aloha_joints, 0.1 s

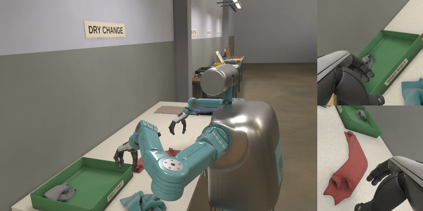R joints 64 73 -52 110 90 -57 -14, 500 -306 929, 3 3 -100, 71 70 5, 54, tips 15 12 125, 21 81 126, 4 82 126. L joints 58 94 -34 141 71 -69 53, 418 337 1021, 8 0 -100, -100 0 -8, 43, tips 15 -18 124, 21 -75 125, 4 -76 126. Torso joints 248. Base. Camera -203 1063 1539, 51 -82 -26, -86 -51 -5
[1.015, 1.643, -0.588, 2.460, 1.234, -1.213, 0.924, 0.45, 0.015, -0.018, 0.124, 0.021, -0.075, 0.125, 0.004, -0.076, 0.126, 1.108, 1.280, -0.906, 1.919, 1.579, -0.994, -0.241, 0.57, 0.015, 0.012, 0.125, 0.021, 0.081, 0.126, 0.004, 0.082, 0.126, 0.248, 0.000, 0.000, 0.000]

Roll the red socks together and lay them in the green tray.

[1.015, 1.643, -0.588, 2.459, 1.234, -1.212, 0.924, 0.45, 0.015, -0.018, 0.124, 0.021, -0.075, 0.125, 0.004, -0.075, 0.125, 1.074, 1.223, -0.944, 1.954, 1.447, -0.952, -0.133, 0.56, 0.015, 0.012, 0.125, 0.021, 0.082, 0.126, 0.004, 0.082, 0.126, 0.248, 0.000, 0.000, 0.000]
